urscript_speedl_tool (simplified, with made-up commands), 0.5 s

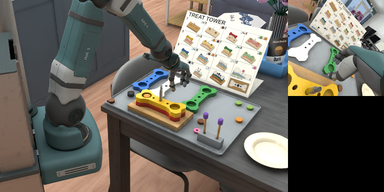R 150 714 1197, 4 100 4, 74 -5 67, 39, tips 15 20 125, 24 73 125, 7 74 125. Base. Camera 834, 1 54 84, 100 -2 0

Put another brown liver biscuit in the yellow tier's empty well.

speedl(in_tool([-0.202, 0.008, 0.081, 0.10, -0.01, 0.38]), a=5)
rq_move(153)
set_thumb([0.000, 0.000, 0.000])
set_index([0.000, 0.000, 0.000])
set_middle([0.000, 0.000, 0.000])
set_base([0.000, 0.000, 0.000])
